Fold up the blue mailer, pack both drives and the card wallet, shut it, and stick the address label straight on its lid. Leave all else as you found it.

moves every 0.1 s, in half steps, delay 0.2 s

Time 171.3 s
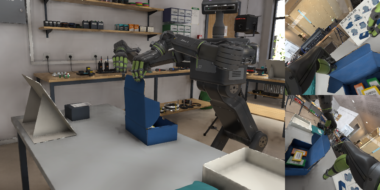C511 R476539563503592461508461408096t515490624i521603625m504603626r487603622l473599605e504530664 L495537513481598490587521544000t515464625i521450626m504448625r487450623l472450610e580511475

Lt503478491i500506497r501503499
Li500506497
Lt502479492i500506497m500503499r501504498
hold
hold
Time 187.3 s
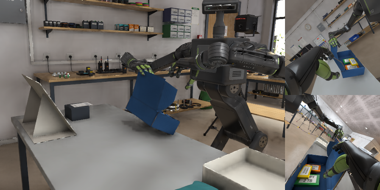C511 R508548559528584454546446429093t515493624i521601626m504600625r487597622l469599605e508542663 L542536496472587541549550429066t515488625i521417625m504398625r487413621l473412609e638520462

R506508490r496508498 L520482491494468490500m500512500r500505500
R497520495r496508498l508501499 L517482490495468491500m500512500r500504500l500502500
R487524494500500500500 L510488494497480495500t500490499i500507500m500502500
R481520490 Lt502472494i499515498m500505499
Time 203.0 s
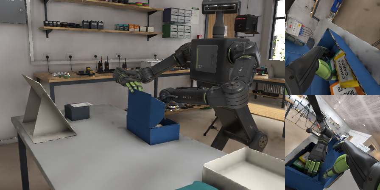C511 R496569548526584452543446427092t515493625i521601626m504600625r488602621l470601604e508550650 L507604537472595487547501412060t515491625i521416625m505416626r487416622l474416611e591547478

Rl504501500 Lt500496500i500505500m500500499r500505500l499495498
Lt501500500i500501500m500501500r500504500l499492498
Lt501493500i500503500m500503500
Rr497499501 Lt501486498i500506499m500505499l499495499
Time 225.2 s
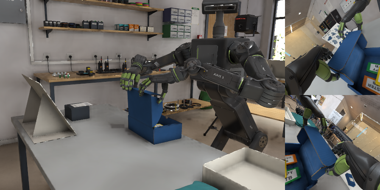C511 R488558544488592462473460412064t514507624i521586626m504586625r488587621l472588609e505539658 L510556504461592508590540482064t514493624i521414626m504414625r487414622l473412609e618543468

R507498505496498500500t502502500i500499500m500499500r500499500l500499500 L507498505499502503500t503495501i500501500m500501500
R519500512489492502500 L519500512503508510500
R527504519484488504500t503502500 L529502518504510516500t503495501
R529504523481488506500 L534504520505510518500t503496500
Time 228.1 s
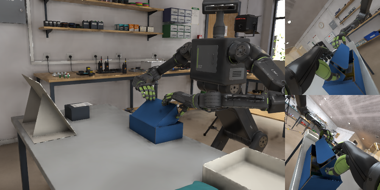C511 R514576560518577438522436427061t515510624i521588625m504585625r488583621l472585609e521551677 L536575520454577545554564446062t515492625i521415625m504415625r487418622l473417609e643550473

Rm500497500l500498500 L502502503495504496500t501494500i500506500m500503500r500504500l500504500
Rt500506500r500498500l500498500 Lt500493500m500503500
Rt500506499r500498500 Li500505500m500503500r500503500l500503500
Rt500507499i500496500m500498500l500498500
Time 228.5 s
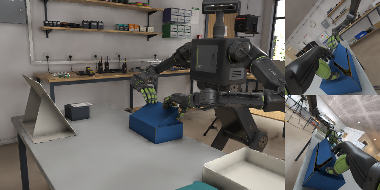C511 R515578561522583448532444424057t515512625i521585625m504583625r488580621l472582609e517548674 L537577520464582543553557437055t515489625i521419625m504418625r487422622l473420609e638548471

Ri500495500 Lt501493499m500503499r500503500l500502500
Rr500499500 Li500506499l499502500
Rt500505500r500498500l500499500 Lt501495500i500505500
Rt500503500i500496500 Lt500497500i500504500
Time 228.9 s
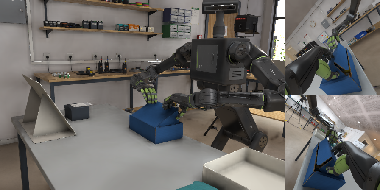C511 R515578561522583448532444424054t515514624i521585625m504581625r488579621l472580609e517548674 L537577520464582543553557437052t515487625i521420626m504421625r487425622l473423609e639548471

Ri500497500 L501498502t500498500l500501500
R502500503504498502500t500502500i500499500 L504500500496502498500t500499500i500501500
R504502507510496506500t500501500i500501500r500501500 L509502499491506492500i500500499l500499500
R508506509516494507500t500498500i500502500m500502500r500503500l500503500 L513506499487506489500t500501500i500498500m500498500r500498500l500497500
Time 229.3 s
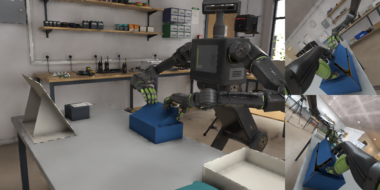C511 R515578561522583448532444424053t514514624i521584625m504581625r488577621l472579609e517548674 L537577520464583543553556437050t515487625i521421626m504423625r488426622l472425609e639548471

R508510509516494507500t500496500i500504500m500505500r500505500l500505500 L514510501485506490500t500504500i500496500m500496500r500495500l500495500
R508514509513494506500t500491500i500507500m500508500r500511500l500510500 L514514501488504491500t500509500i500491500m500490500r500486500l500489500
R509516511512496505500i500507500r500510500l500509499 L513518502489504493500t500508500i501491500m500490501r500486500l500486499
R508514509509498504500t501495500i501505500 L511514503493502495500i501492500l500490499
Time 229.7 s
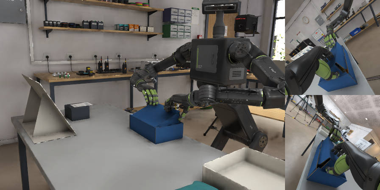C511 R516581563519589458537454420060t514511624i520588625m504584625r488581621l472584609e515545673 L540579520472589537554546429055t515489625i520417625m504420625r487423622l472421609e637545470

R503508505 L505506501
hold
Li501500500l500501500
Ri501499500 L501498502i500502500
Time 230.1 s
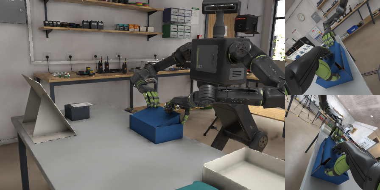C511 R516583565518591463539459418072t515505624i521594625m504589625r488589621l473588610e514544673 L541582520475591533555541427071t515495625i521407625m504411626r487411622l472408608e637545469

Li500503500l500501501
Ri501498500 Ll501501501
L499498503i500503500
Ll500499500
Ri500498500 L501498502
Ri500497500
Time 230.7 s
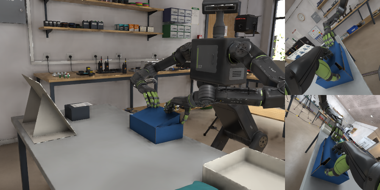C511 R516583565518591463539459418072t515504624i521594625m504589625r488589621l473588610e514544673 L541582520475591533554542427070t515496625i521410625m504411626r487411622l473410609e637545469

Ri500497501 Li499502500
R503500501
R506510503501500502500i501497501 L504508502497502499500
R507520505504500502500t500501500i500494500m500499500r500499500l500503499 L506520506495502496500i500501500r500501500l500501500e496498498
R507526505507500505500i500496500 L507526508493500495500t500495500i501503500m500501499
R506526503510500506500i500496500 L506524506492500493500t501489500i500506500m500503499
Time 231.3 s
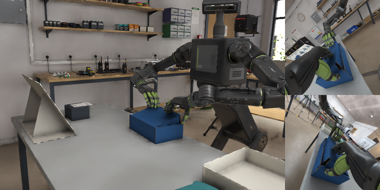C511 R517584565518591463539459418071t515504624i521593626m504589625r488589621l473588610e514545673 L541583520476591533554541427069t515496625i520412625m504411626r487411622l472408608e637545469

R506524503510500506500t500506500i500499500m500498500 L503524505492500493500t500499500i500499500m500501500
R505526501510500506500t500512500i500496500m500496500 L502524503490500494500t500503500l500501501
R504518500506500503500t500499500i500499500m500499500 L502514503
L501502502l500500501
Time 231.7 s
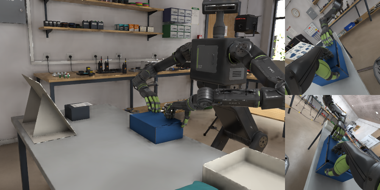C511 R518590566515594469541466415068t515506624i521589625m504589625r488589621l473589609e514545672 L542589521480594527556534424059t515489625i521416625m504413625r487411622l473409608e635545469

Rt500494500
Rt500498500m501499501 Lm501499500
R501500502 L501498502
R500478504 L503478498
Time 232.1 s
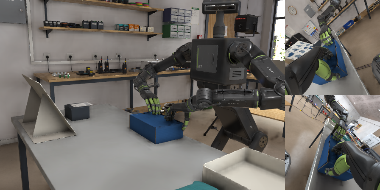C511 R518592566513595471541468415068t515506624i521588626m503589625r488589621l473589609e514545671 L542591521481595525556531423066t515494625i521412625m504413625r487411622l473411609e634546469

R499454510503502501500t500495500i500505500m501504501r500505500l499506498e489470509 L504454495499500498500t500496500i500504500m500504500r500504500l500502500
R494444513500508500500m500505500 L503446494499494498500t500491500i500506500m500503500
R492454514500516500500 L498456492498488497500t500498500i500504500m500503500
R488466516500524500500 L491470492497480495500t501488499i500507500m500504500l499499499
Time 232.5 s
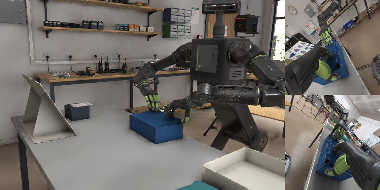C511 R518586567513595472540469414072t515503625i521591626m505590626r488591621l473592608e513542672 L543585520482595524557531424063t515492625i521414625m504414625r487413622l473414610e635543468

R487474517499530498500 L485480490496472493500t500502500i500499500m500501500l499497499
R487478517497534499500 L482484489495470491500
R487480517497534499500 L482486489495470491500i500497500
R487480517497534499500 L482486489495470491500
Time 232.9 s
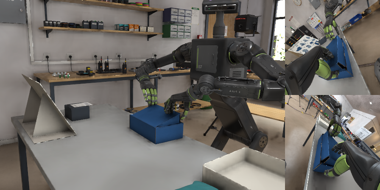C511 R514579570507595470522469408077t515501624i521593626m504593626r488593621l472595607e514537679 L540579517482597519571526434053t515486624i521418625m504417625r488415622l474417611e635539466

R487480517497534499500 L483486487495468491500
R487478517497534499500 L484486488496468493500
R488478516499534498500 L482486489494470494500
R488480516500534500500 L481484488493470492500
